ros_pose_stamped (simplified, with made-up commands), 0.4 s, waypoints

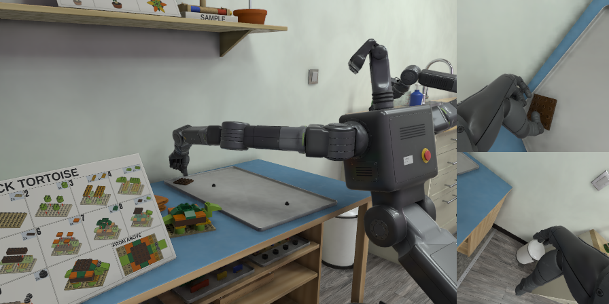R 322 -388 1002, 0 0 -100, 100 0 0, 96, tips 15 -12 123, 21 106 124, 4 106 125, -13 107 122, -28 104 102. L 744 380 774, 0 0 -100, -96 29 0, 19, tips 17 -23 106, 17 -70 108, 6 -43 75, -10 -40 66, -22 -39 59. Base. Camera -657 1149 1254, 79 -57 -23, -58 -81 0
right_pose: {position: {x: 0.3217, y: -0.3881, z: 1.0024}, orientation: {x: -0.707, y: -0.707, z: 0.000, w: 0.001}}
right_gripper: {position: 0.0960}
right_thumb: {thumb_x: 0.0149, thumb_y: -0.0120, thumb_z: 0.1231}
right_index: {index_x: 0.0211, index_y: 0.1056, index_z: 0.1242}
right_middle: {middle_x: 0.0039, middle_y: 0.1063, middle_z: 0.1253}
right_ring: {ring_x: -0.0125, ring_y: 0.1067, ring_z: 0.1216}
right_little: {little_x: -0.0282, little_y: 0.1044, little_z: 0.1022}
left_pose: {position: {x: 0.7444, y: 0.3798, z: 0.7745}, orientation: {x: -0.596, y: 0.803, z: 0.002, w: 0.000}}
left_gripper: {position: 0.0189}
left_thumb: {thumb_x: 0.0171, thumb_y: -0.0230, thumb_z: 0.1059}
left_index: {index_x: 0.0170, index_y: -0.0703, index_z: 0.1079}
left_middle: {middle_x: 0.0063, middle_y: -0.0434, middle_z: 0.0745}
left_ring: {ring_x: -0.0096, ring_y: -0.0404, ring_z: 0.0659}
left_little: {little_x: -0.0216, little_y: -0.0389, little_z: 0.0595}
base: {forward: 0.0000, left: 0.0000, turn_left: 0.000}

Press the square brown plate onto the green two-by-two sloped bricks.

right_pose: {position: {x: 0.3213, y: -0.3879, z: 1.0025}, orientation: {x: -0.707, y: -0.707, z: 0.000, w: 0.001}}
left_pose: {position: {x: 0.7424, y: 0.3816, z: 0.7756}, orientation: {x: -0.597, y: 0.802, z: 0.002, w: 0.001}}
left_gripper: {position: 0.0191}
left_thumb: {thumb_x: 0.0169, thumb_y: -0.0235, thumb_z: 0.1063}
left_index: {index_x: 0.0170, index_y: -0.0705, index_z: 0.1080}
left_middle: {middle_x: 0.0063, middle_y: -0.0434, middle_z: 0.0746}
left_ring: {ring_x: -0.0097, ring_y: -0.0406, ring_z: 0.0656}
left_little: {little_x: -0.0213, little_y: -0.0389, little_z: 0.0589}
base: {forward: 0.0001, left: 0.0001, turn_left: 0.000}
